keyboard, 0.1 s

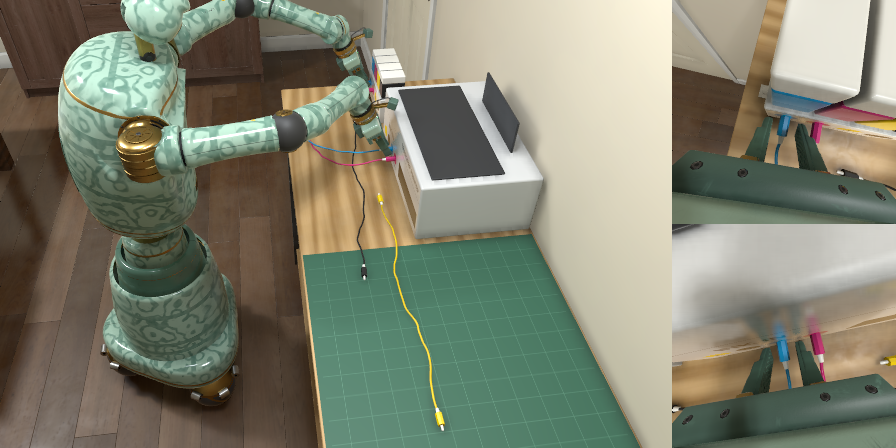R 140 1037 1390, 48 88 6, 12 0 -99, 32. L 94 1035 1747, 48 88 7, 13 1 -99, 32. Base. Camera 1935, 0 69 72, 100 0 0

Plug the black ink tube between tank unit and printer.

R> a4 r6 s1 L> a3 r6
